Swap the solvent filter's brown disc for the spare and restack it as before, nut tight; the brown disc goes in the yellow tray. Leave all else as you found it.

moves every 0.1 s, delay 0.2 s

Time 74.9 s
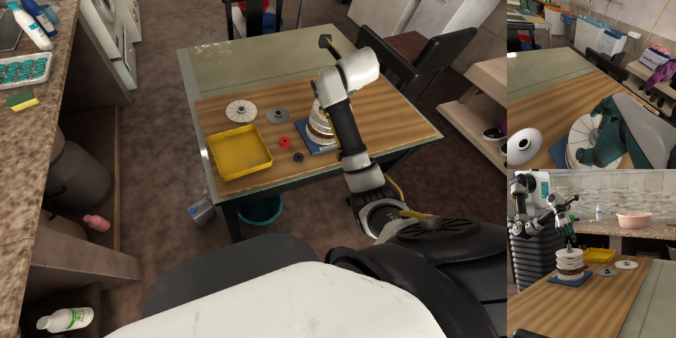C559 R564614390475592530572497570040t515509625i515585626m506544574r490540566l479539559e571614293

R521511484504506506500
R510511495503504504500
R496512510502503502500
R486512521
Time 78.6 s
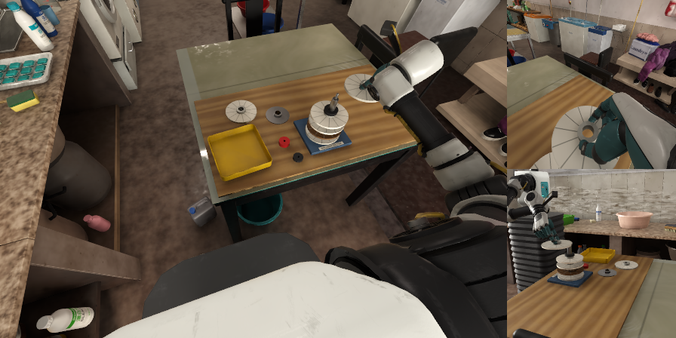C559 R595611396469587539579500561020t515522624i515569625m506545563r490542556l478542551e606589284

R522547505
R520549505
R519549504
R518550504
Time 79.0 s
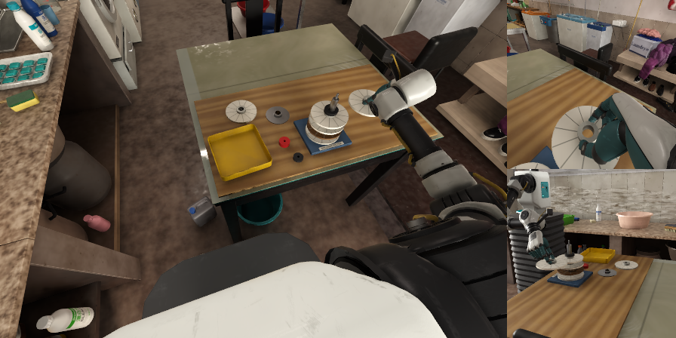C559 R605630399469587539579500561020t515522624i515568625m506545563r490543556l478542551e603595283

R515547503
R510542502
R505533500
R500525499
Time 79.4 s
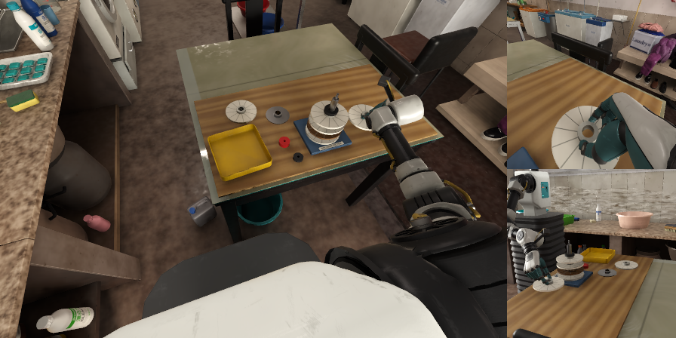C559 R612647401469587539579501561020t515522624i515568625m506545563r490543556l478542551e594603286

R498513499
hold
R499498499
hold
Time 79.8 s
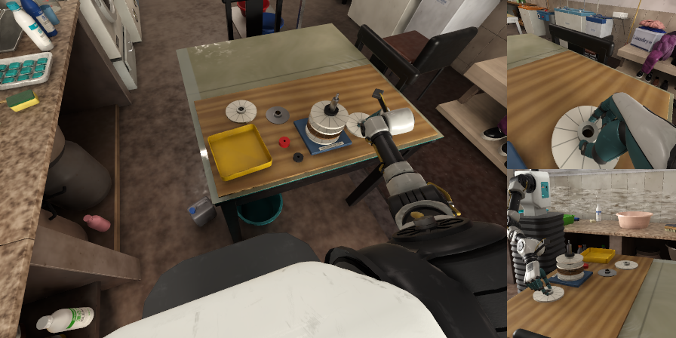C559 R613659401469587539579500561020t515522624i515568625m506545563r490543556l478542551e588606288

hold
R499498499500501500500t501508499i501493499
R499498499500502500500t500501500i500499500
R499496499t500498500i500502500
R499494499t500496500i500504500
R499488499t500491500i500510500m500499502r500499502l500499501
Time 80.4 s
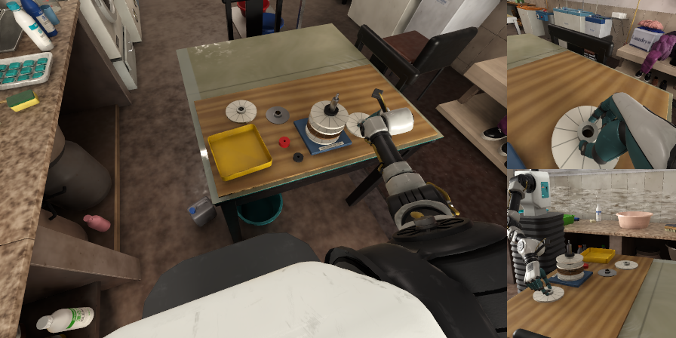C559 R614659401470587540580500560021t515521624i515569625m506545563r490543556l478542551e588606289

R498481498t500487500i500515500m500499506r500499504l500498503
R492469494t500491500i500512500m500499508l501497504
R484459488m500499507r500499506l501499505
R474454483500499500500m500500505
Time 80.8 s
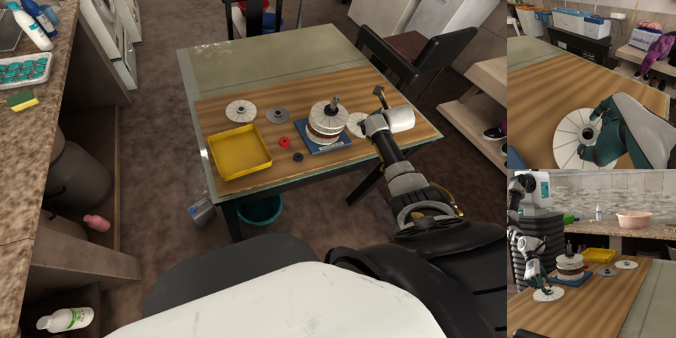C559 R613655401470587540580500560033t515513625i515579626m506544565r490542558l478541552e590605287

R467456479m500500503r500499505l500500503
R461461476m500501502r500500502
R459465474499498500500r500500502l500500502
R457469473m500500501
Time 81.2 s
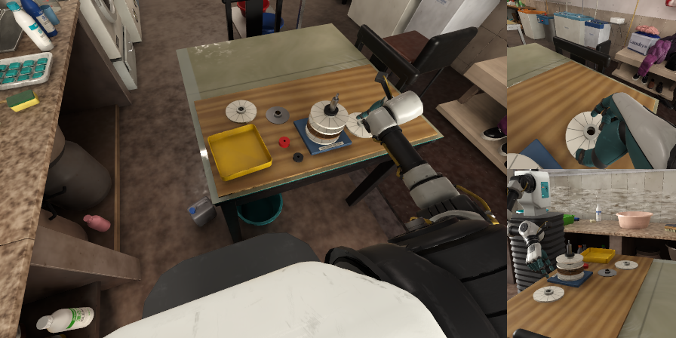C559 R604639396470587540580499560041t515508624i515585625m506543573r490540564l479540557e600600279

R455474473
R457483477
R462492486
R467501502500500501500
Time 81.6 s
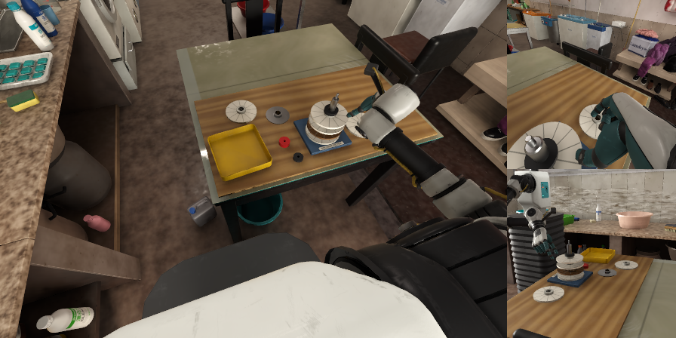C559 R588627385470587540579499561041t515508624i515585625m506543574r490540566l478539559e608593273

R471506518
R476512523
R483516517
R491514508
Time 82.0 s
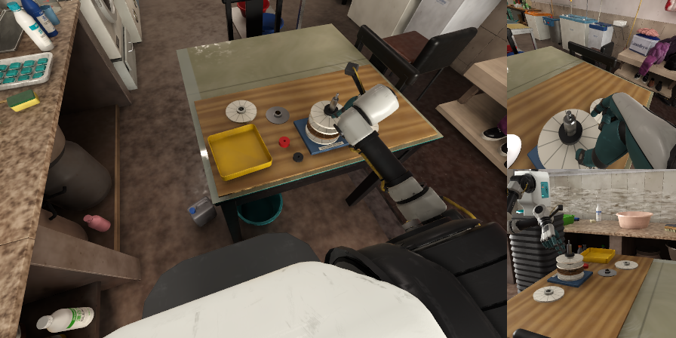C559 R576626383470587540579500561041t515508624i515585625m506543574r490540566l478540559e593609276

R497507502
hold
hold
R499498499
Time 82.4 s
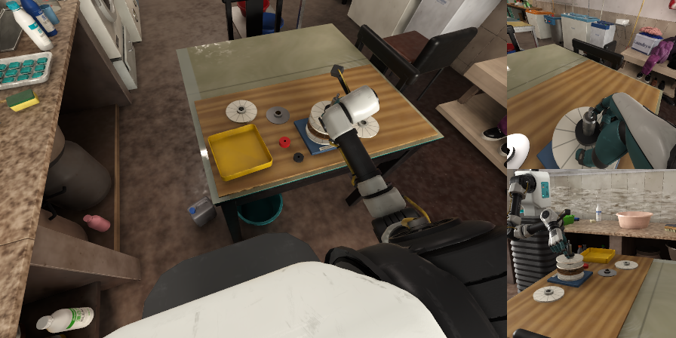C559 R571632389469587539579500561041t515508624i515585625m506543574r490540566l478540559e582615279

Rt500505500i500494500
Rt500511500i500488500
Rt500511500
Rt500510500i500490500
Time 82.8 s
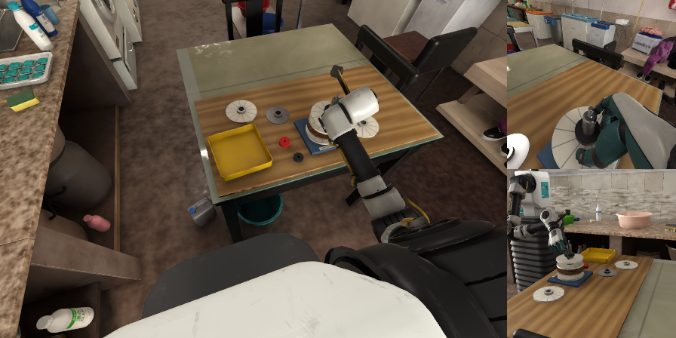C559 R571632389469587540579500561038t515510624i515582626m506543574r490540566l478540559e582615279

Rt500507500
Rt500500499i500496499
Rt500506499i501491498m500500498r500500498l500500498
Rt501511498i502485497m500500497r500500497
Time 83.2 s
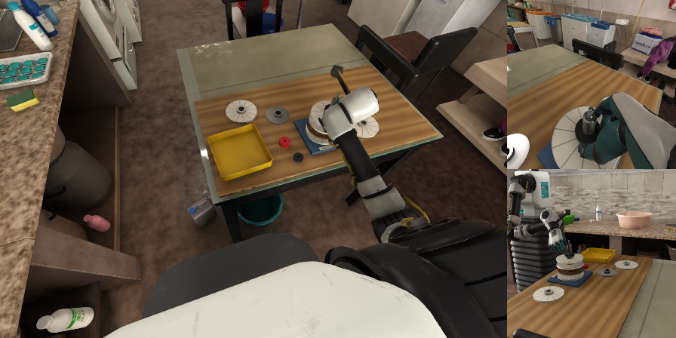C559 R570632389469587540579500561025t515518625i515574626m506543574r490540566l478540559e582615279

R499497499t501513498m500500497l501500497
R499487499t501516497i501485497m500500497r500500497
R499476499m500500497r500500497l501501498
R499465500m500500497l501501498
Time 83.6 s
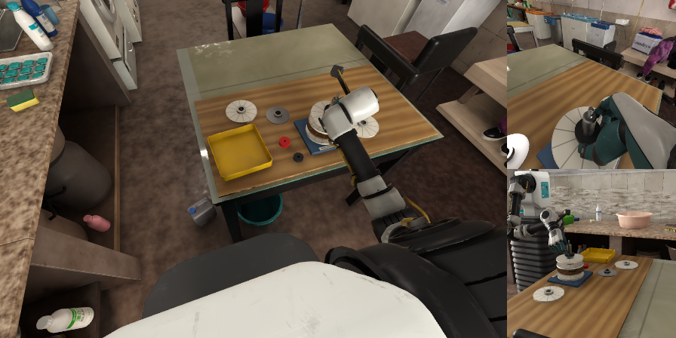C559 R571631389469587540579500561025t515518624i515572625m506543571r490540563l479540557e582615279

R499459500i502485497m500500497r500500497l500500498
R499456499t501514498m500500497l500500498
R500458499
R505467501m500500497r500501497l500501498
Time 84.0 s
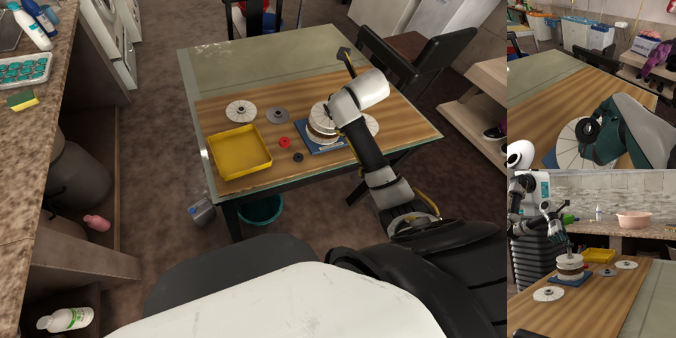C559 R571618390470587540579500561024t515518624i514572625m506543567r490540560l479540554e585612283

R513478503
R526497507
R537513510t501515497m500501499r500501499l500501499
R543524511
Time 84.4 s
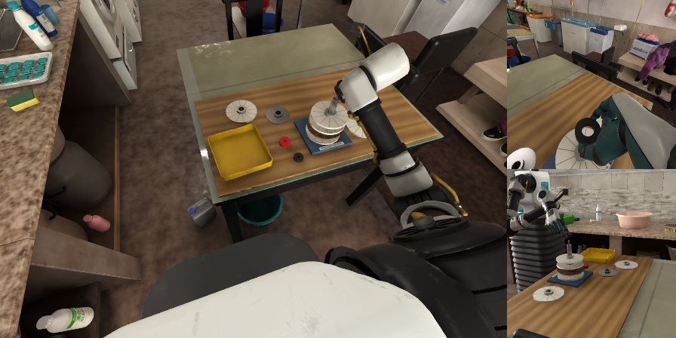C559 R573607390470587540579500561025t515518624i514572625m506543564r490541557l478541552e591605288

R544528511
R542532510m500501499r499501499
R540535510
R537538510
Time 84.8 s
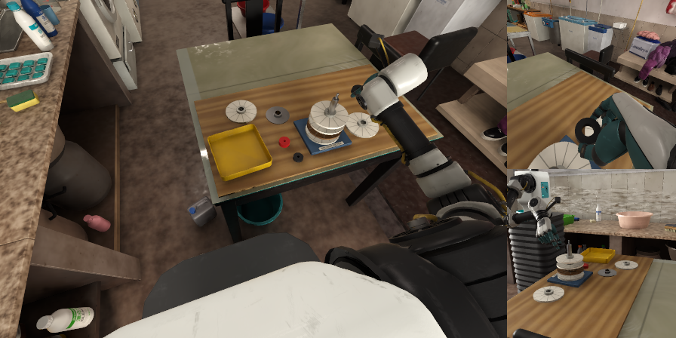C559 R591617395469587539579500561025t515518624i514572625m506544563r490542556l478542551e602596283

R534542509
R529545507
R524548506
R517548504
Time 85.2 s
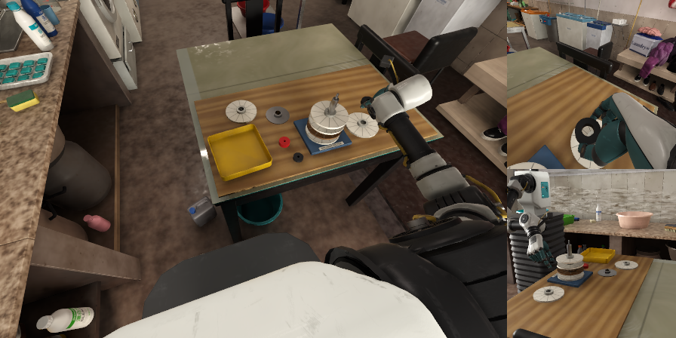C559 R606633399469587539579501561026t515518624i514572625m506545563r489542556l478542551e601597283

R510544502
R505536500
R500526500
R498513499
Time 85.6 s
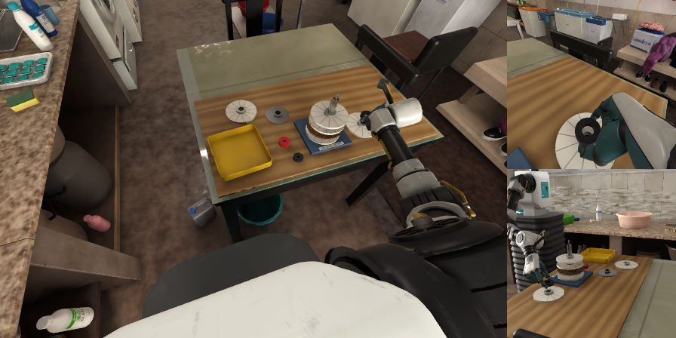C559 R613652401469587539579501561026t515518624i514572625m506545563r489542556l478542551e592603287

hold
R499498498500500499500
R499498499
hold
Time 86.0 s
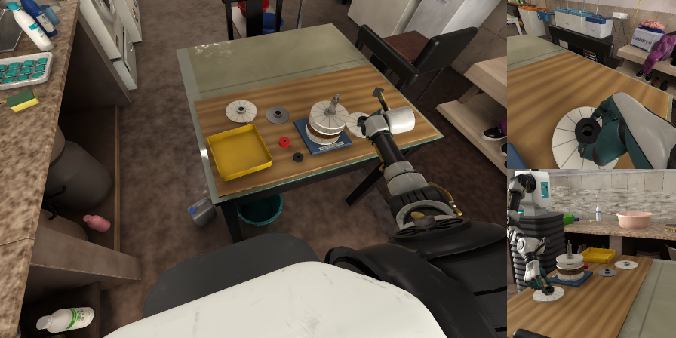C559 R613658401469587540579500561026t515518624i514572625m506545563r489542556l478542551e588606288

hold
R499498499500501500500t500507499i501493499
R499497499500502500500t499500500i500499500
R499496499t500498500i500502500
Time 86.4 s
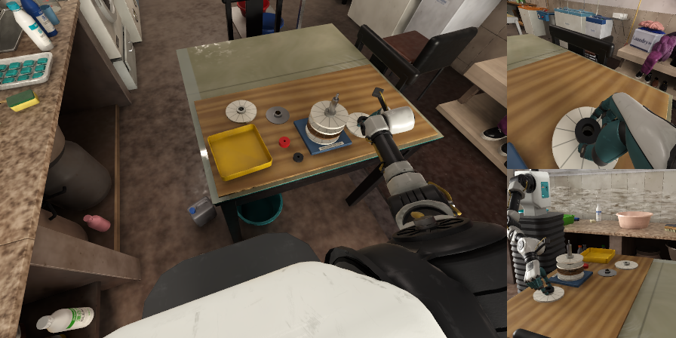C559 R613658401470587539579500561026t515518624i514572625m506545563r489542556l478542551e588606288

R499494499t500496500i500504500
R499489498t500490500i500512500m500499503r500499502l500499501
R499481498t500490500i500512500m500499506r501497503l501498505
R495467496t500495500i500508500r500498506l500499503
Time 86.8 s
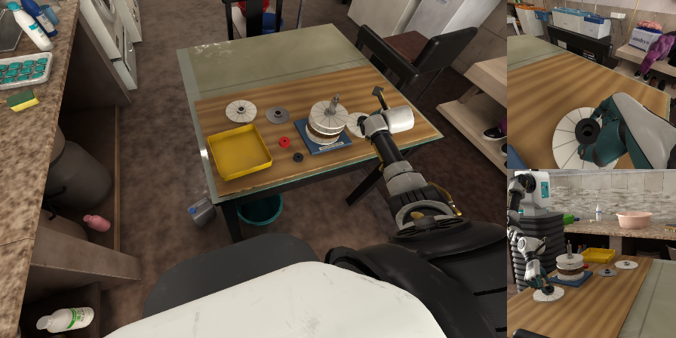C559 R613657401470587540580500560031t515515624i514575625m506545563r489542556l478542551e588606288

R489455493i501502500m500500506r500499504l501499505
R480450487500499500500m500500506l501499504
R472455481500498500500r500500502
R463462477r500500502l500499502
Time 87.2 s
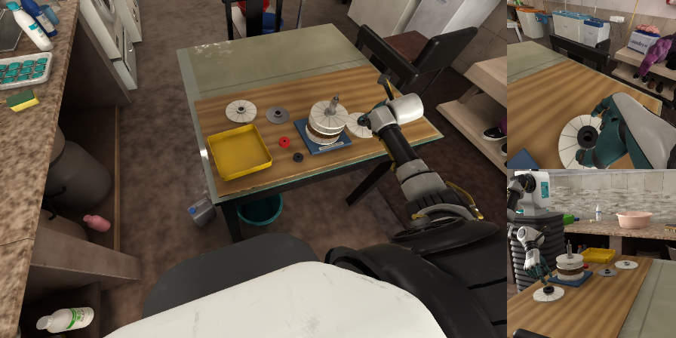C559 R611643400471587540580500560042t515508624i515585626m506544570r490540561l478540556e595603285

R458469474m500500501r500500502l500500502
R455477472r500500502l500500501
R453483471r500500502
R453490475
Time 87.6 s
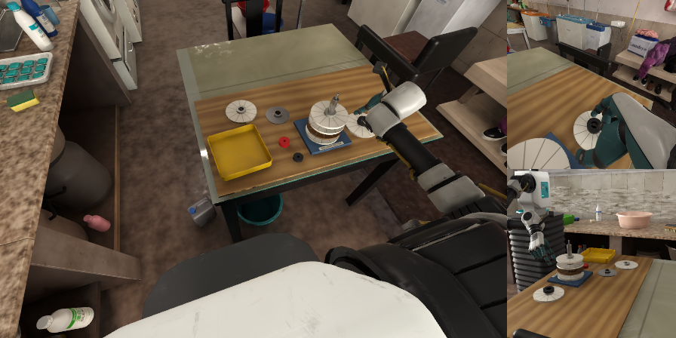C559 R596629391471587540580499561042t515508624i515585626m506544574r490540564l478539559e606595277

R455496483
R461503501
R468508518
R475514522
